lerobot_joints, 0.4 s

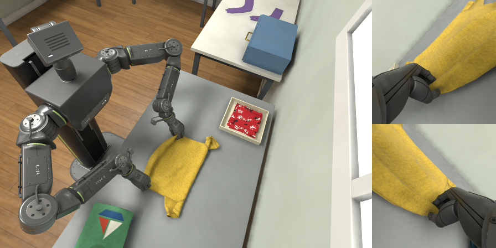R joints 97 50 -119 131 37 -68 96, 449 -149 813, 0 0 -100, 100 3 0, 3, tips 13 35 102, 18 50 105, 4 50 105, -11 48 102, -23 49 92. L joints 94 50 -115 127 39 -63 86, 469 137 813, 1 0 -100, -99 15 -1, 6, tips 13 -34 102, 18 -52 105, 3 -52 104, -11 -49 102, -23 -51 92. Torso joints 627. Base. Camera 662 -378 1797, -15 52 -84, 90 42 10
{"right_j1.pos": 96.7, "right_j2.pos": 50.2, "right_j3.pos": -118.8, "right_j4.pos": 131.3, "right_j5.pos": 37.2, "right_j6.pos": -68.2, "right_j7.pos": 95.8, "right_grip.pos": 4, "right_thumb_x.pos": 13.5, "right_thumb_y.pos": 34.7, "right_thumb_z.pos": 102.1, "right_index_x.pos": 17.8, "right_index_y.pos": 50.5, "right_index_z.pos": 104.8, "right_middle_x.pos": 3.6, "right_middle_y.pos": 50.1, "right_middle_z.pos": 104.7, "right_ring_x.pos": -10.7, "right_ring_y.pos": 47.6, "right_ring_z.pos": 102.2, "right_little_x.pos": -22.9, "right_little_y.pos": 49.3, "right_little_z.pos": 92.0, "left_j1.pos": 93.7, "left_j2.pos": 49.6, "left_j3.pos": -114.6, "left_j4.pos": 126.8, "left_j5.pos": 38.7, "left_j6.pos": -63.1, "left_j7.pos": 86.3, "left_grip.pos": 7, "left_thumb_x.pos": 13.5, "left_thumb_y.pos": -34.0, "left_thumb_z.pos": 102.4, "left_index_x.pos": 17.7, "left_index_y.pos": -51.9, "left_index_z.pos": 104.5, "left_middle_x.pos": 3.4, "left_middle_y.pos": -52.4, "left_middle_z.pos": 104.4, "left_ring_x.pos": -10.6, "left_ring_y.pos": -49.4, "left_ring_z.pos": 102.1, "left_little_x.pos": -23.4, "left_little_y.pos": -50.9, "left_little_z.pos": 91.6, "t1.pos": 626.5, "forward.pos": 0.0, "left.pos": 0.0, "turn_left.pos": 0.0}

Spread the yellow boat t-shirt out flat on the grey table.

{"right_j1.pos": 97.2, "right_j2.pos": 50.3, "right_j3.pos": -118.5, "right_j4.pos": 131.5, "right_j5.pos": 37.5, "right_j6.pos": -68.4, "right_j7.pos": 95.6, "right_grip.pos": 0, "right_thumb_x.pos": 14.5, "right_thumb_y.pos": 41.8, "right_thumb_z.pos": 99.1, "right_index_x.pos": 17.7, "right_index_y.pos": 43.6, "right_index_z.pos": 102.7, "right_middle_x.pos": 3.6, "right_middle_y.pos": 47.4, "right_middle_z.pos": 103.7, "right_ring_x.pos": -10.7, "right_ring_y.pos": 45.3, "right_ring_z.pos": 102.2, "right_little_x.pos": -22.9, "right_little_y.pos": 47.8, "right_little_z.pos": 92.0, "left_j1.pos": 94.2, "left_j2.pos": 49.9, "left_j3.pos": -114.3, "left_j4.pos": 126.9, "left_j5.pos": 39.0, "left_j6.pos": -63.2, "left_j7.pos": 85.9, "left_grip.pos": 0, "left_thumb_x.pos": 14.6, "left_thumb_y.pos": -42.9, "left_thumb_z.pos": 99.6, "left_index_x.pos": 17.7, "left_index_y.pos": -44.9, "left_index_z.pos": 102.5, "left_middle_x.pos": 3.4, "left_middle_y.pos": -48.0, "left_middle_z.pos": 103.6, "left_ring_x.pos": -10.6, "left_ring_y.pos": -46.6, "left_ring_z.pos": 102.1, "left_little_x.pos": -23.0, "left_little_y.pos": -48.3, "left_little_z.pos": 91.6, "t1.pos": 626.2, "forward.pos": 0.1, "left.pos": 0.1, "turn_left.pos": 0.0}
